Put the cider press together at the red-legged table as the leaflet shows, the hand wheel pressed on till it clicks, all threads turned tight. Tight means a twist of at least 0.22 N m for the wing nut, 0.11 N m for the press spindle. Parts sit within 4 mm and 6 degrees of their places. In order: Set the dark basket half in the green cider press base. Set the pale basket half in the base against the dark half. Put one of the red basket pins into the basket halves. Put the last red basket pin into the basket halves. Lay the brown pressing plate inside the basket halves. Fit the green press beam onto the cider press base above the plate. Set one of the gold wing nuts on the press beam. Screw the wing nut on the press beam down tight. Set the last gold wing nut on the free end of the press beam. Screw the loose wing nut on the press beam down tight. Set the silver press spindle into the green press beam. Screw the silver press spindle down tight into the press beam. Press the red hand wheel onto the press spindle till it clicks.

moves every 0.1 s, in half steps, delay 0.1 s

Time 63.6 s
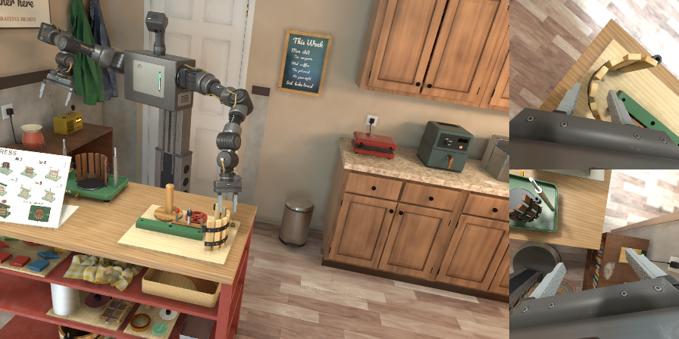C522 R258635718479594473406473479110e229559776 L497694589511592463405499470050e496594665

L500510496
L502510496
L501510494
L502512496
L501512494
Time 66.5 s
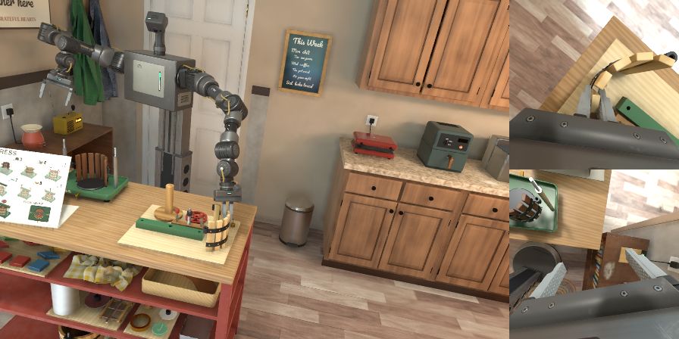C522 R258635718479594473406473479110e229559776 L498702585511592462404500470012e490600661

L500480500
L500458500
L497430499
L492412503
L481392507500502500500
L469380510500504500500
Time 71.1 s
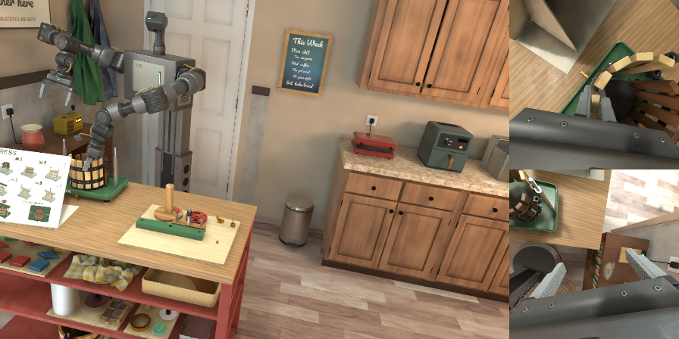C522 R258635718479594473406473479110e229559776 L324692647463592487466500594012e404599648

hold
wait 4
L502500503501502502500
L501502506501504502500
L502506511501506502500
L502508511500508500500
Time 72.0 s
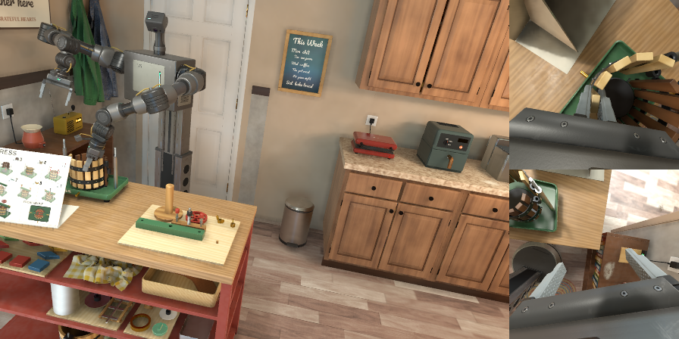C522 R258635718479594473406473479110e229559776 L325692647463592487467500594012e405599647

L502508511500508500500
L501506509500508500500
L501508509
L504508510501504502500
L504508510
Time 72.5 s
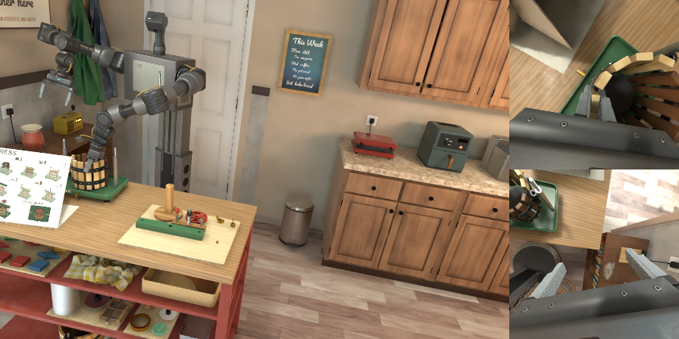C522 R257635718479594473406473479110e229559776 L325694649462592489473500596012e405601648

L503508505
L500510504
L501510502
L501506502500502500500
L501498502500500500500
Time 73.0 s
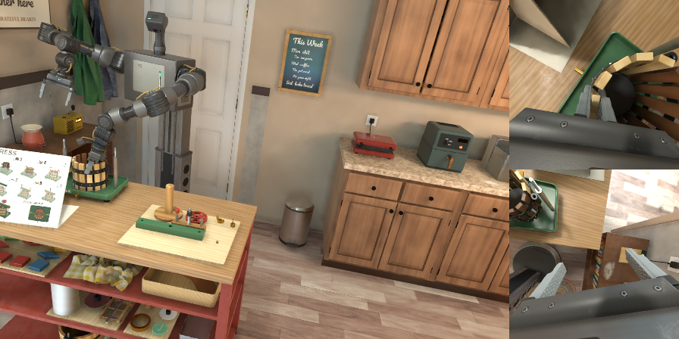C522 R258635718479594473406473479110e229559776 L325697650462592490473500596012e405602648

hold
hold
hold
hold
hold
hold
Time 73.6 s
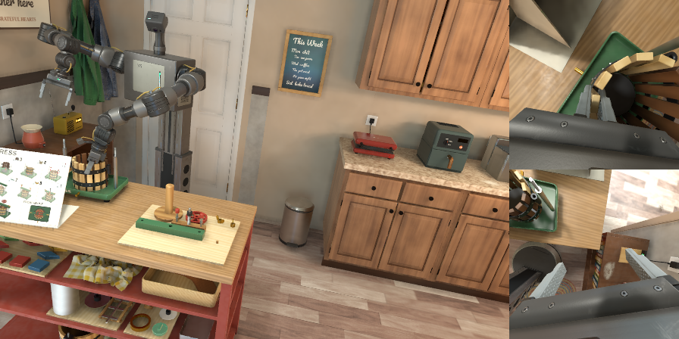C522 R258635718479594473406473479110e229559776 L325697650462592490473500596012e405602648

L498502501500502500520
hold
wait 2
L502500499
hold
hold
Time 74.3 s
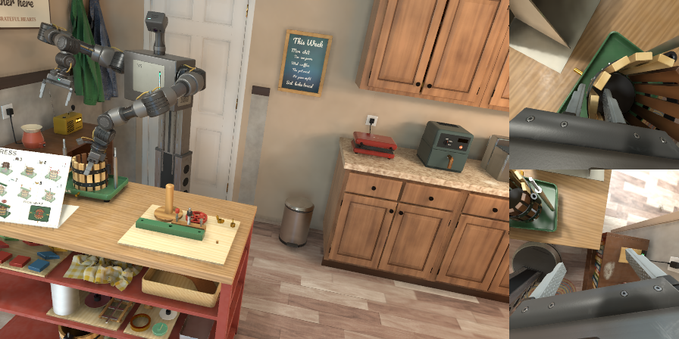C522 R258635718479594473406473479110e229559776 L325697650462592490474500597032e405603648

hold
L507484503
L514466503
L520448506
L525442506
L525428503502498499500
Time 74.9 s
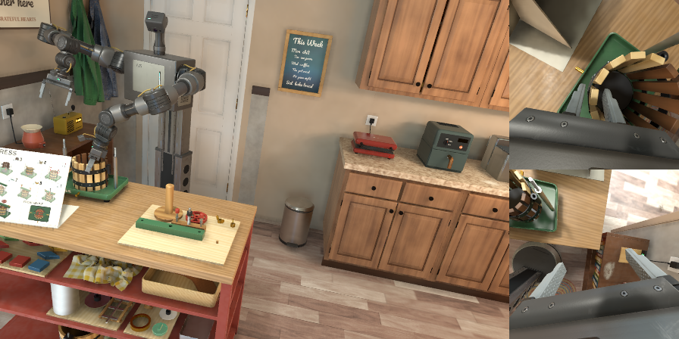C522 R257635718479594473406473479110e229559776 L327692651462592490474500597032e408599647

L529420498501498497500
L549422484499494494500
L573434469495488491500
L599456455489480483500e545440493
L620474447485474479510
